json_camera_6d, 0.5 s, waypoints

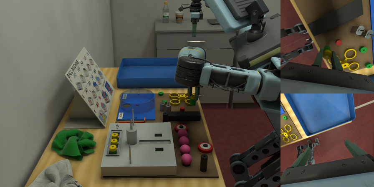R 321 -365 1775, 3 91 42, 16 -42 89, 110. L 259 18 1459, 3 90 43, -78 -25 57, 26. Base. Camera 728, -3 -90 -42
{"right": {"position": [0.321, -0.365, 1.775], "rotation": [-0.987, -0.041, 0.154, 0.157, -0.423, 0.892], "gripper": 0.110}, "left": {"position": [0.259, 0.018, 1.459], "rotation": [-0.626, 0.350, -0.697, -0.780, -0.251, 0.574], "gripper": 0.026}, "base": [0.000, 0.000, 0.000]}

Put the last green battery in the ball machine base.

{"right": {"position": [0.321, -0.365, 1.775], "rotation": [-0.987, -0.041, 0.154, 0.157, -0.424, 0.892], "gripper": 0.110}, "left": {"position": [0.135, 0.040, 1.316], "rotation": [-0.625, 0.349, -0.698, -0.780, -0.248, 0.575], "gripper": 0.020}, "base": [0.000, 0.000, 0.000]}
